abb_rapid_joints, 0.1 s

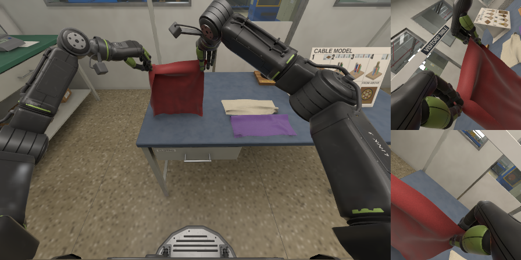R joints 95 12 -71 67 51 -78 47, 664 -20 1064, 17 1 -99, 98 9 17, 0, tips 12 45 125, 17 53 126, 3 50 126, -13 47 122, -27 49 109. L joints 73 39 -42 74 91 -59 -42, 657 194 1060, 46 -25 -86, -42 79 -45, 0, tips 14 -47 122, 21 -58 126, 4 -51 124, -13 -49 121, -28 -51 109. Torso joints 351. Base. Head 0 48. Camera 103 3 1318, 67 0 -74, 0 -100 0
T_ROB_R: MoveAbsJ [94.5,11.7,-70.9,67.1,51.3,-78.2,47.4], vmax, fine, tool0;
T_ROB_R: g_MoveTo 0.0;
T_ROB_R: Set_thumb [12.3,44.7,124.7];
T_ROB_R: Set_index [17.4,53.4,126.2];
T_ROB_R: Set_middle [3.4,50.1,126.0];
T_ROB_R: Set_ring [-12.7,46.8,121.5];
T_ROB_R: Set_little [-27.1,49.0,109.1];
T_ROB_L: MoveAbsJ [72.6,39.4,-41.7,74.3,90.7,-59.5,-42.0], vmax, fine, tool0;
T_ROB_L: g_MoveTo 0.0;
T_ROB_L: Set_thumb [14.1,-47.5,121.7];
T_ROB_L: Set_index [21.2,-57.6,126.4];
T_ROB_L: Set_middle [3.8,-51.4,123.9];
T_ROB_L: Set_ring [-12.6,-49.3,121.5];
T_ROB_L: Set_little [-27.6,-51.0,109.4];
Set_torso [351.5];
Set_base [0.0,0.0,0.0];
Set_head [0.1,48.0];

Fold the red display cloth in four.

T_ROB_R: MoveAbsJ [92.5,15.5,-71.0,73.8,50.4,-79.2,49.8], vmax, fine, tool0;
T_ROB_R: Set_thumb [17.4,70.1,113.8];
T_ROB_R: Set_index [19.5,35.7,119.4];
T_ROB_R: Set_middle [4.6,42.8,121.9];
T_ROB_R: Set_little [-27.0,48.9,109.1];
T_ROB_L: MoveAbsJ [70.2,40.6,-42.5,79.5,88.5,-57.5,-38.2], vmax, fine, tool0;
T_ROB_L: Set_thumb [17.2,-60.6,115.5];
T_ROB_L: Set_index [19.8,-41.5,120.2];
T_ROB_L: Set_middle [3.9,-48.4,122.8];
T_ROB_L: Set_ring [-12.6,-48.5,121.4];
T_ROB_L: Set_little [-27.5,-51.0,109.4];
Set_base [0.1,-0.1,0.0];
